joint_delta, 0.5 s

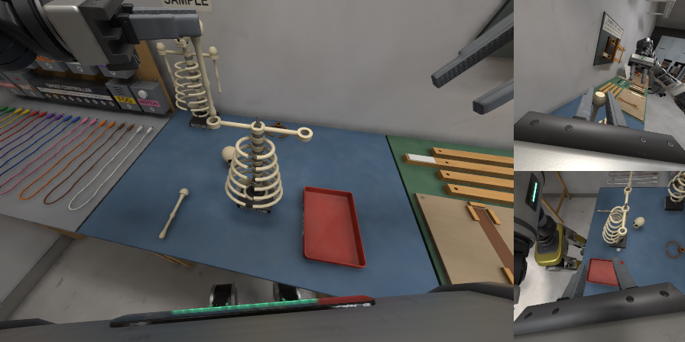R joints 123 84 -87 116 -36 95 -47, 286 -247 378, -6 64 -76, 100 9 0, 46. L joints 89 67 -76 123 -28 24 -54, 406 64 411, 25 -97 -5, -97 -25 0, 23. Torso joints 406. Base. Head -4 53. Camera 114 -5 470, 60 -4 -80, -6 -100 0

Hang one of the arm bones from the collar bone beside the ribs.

R500501500501500499500500 L434507507510524489437477 B500500500 E500500
